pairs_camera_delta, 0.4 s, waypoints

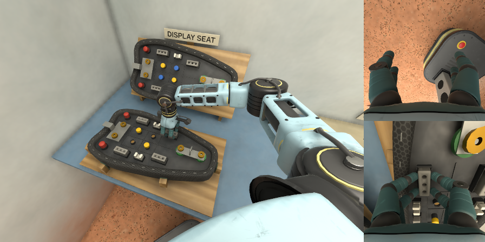R -51 54 689, 0 64 77, -34 72 -61, 21, tips 18 -19 130, 19 19 130, -19 19 131, -19 -19 131. L -286 788 598, 0 64 77, 54 -64 54, 112, tips 19 66 131, 19 -66 131, -19 -66 131, -19 66 131. Base. Head -29 50. Camera 1450, 0 -64 -77

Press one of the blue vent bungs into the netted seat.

R: position x=+0 y=-1 z=-2 rotation rx=+0.1 ry=+0.1 rz=+0.0 grip=+7 thumb thumb_x=+0 thumb_y=-4 thumb_z=+1 index index_x=+0 index_y=+5 index_z=+0 middle middle_x=+0 middle_y=+4 middle_z=+0 ring ring_x=+0 ring_y=-5 ring_z=+0 | L: position x=+0 y=+0 z=+0 rotation rx=+0.1 ry=+0.5 rz=+0.6 | base forward=+0 left=+0 turn_left=+0.0
